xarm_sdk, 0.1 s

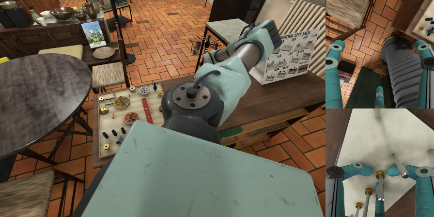R 9 -732 24, 0 -1 -100, -62 79 0, 32, tips 0 -24 133, 20 12 132, -21 12 132. L 487 56 375, 0 0 -100, 0 -100 0, 142, tips 0 82 147, 71 -41 147, -71 -41 147. Base. Head -71 53. Camera 48 -73 652, 19 -57 -80, -95 -33 0
right.set_servo_cartesian([8.8, -731.7, 23.8, -179.8, -0.3, -141.8])
right.set_gripper_position(193)
right.move_thumb(0.0, -24.2, 132.5)
right.move_index(20.5, 12.2, 132.4)
right.move_middle(-21.1, 12.3, 132.2)
left.set_servo_cartesian([487.5, 56.2, 374.6, -179.9, 0.1, 0.1])
left.set_gripper_position(850)
left.move_thumb(0.0, 82.0, 146.6)
left.move_index(71.1, -41.0, 146.5)
left.move_middle(-71.1, -41.1, 146.5)
base.move(0.0, 0.0, 0.0)
head.move(-71.0, 53.0)

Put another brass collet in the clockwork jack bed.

right.set_servo_cartesian([8.2, -731.5, 62.5, -179.8, -0.3, -141.8])
right.set_gripper_position(164)
right.move_thumb(0.0, -20.1, 131.5)
right.move_index(16.9, 10.1, 130.8)
right.move_middle(-17.6, 10.7, 130.6)
left.set_servo_cartesian([487.5, 55.9, 374.7, -180.0, 0.0, 0.1])
